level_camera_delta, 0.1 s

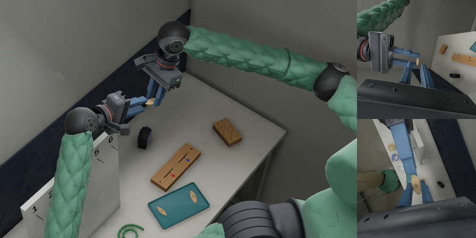R -4 1278 1134, -23 95 -21, -67 0 74, 22. L -41 1267 1100, 71 32 63, -24 95 -21, 22. Camera 1786, 4 77 64, 100 -5 0

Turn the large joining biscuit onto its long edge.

R498495499500500500493 L500500500
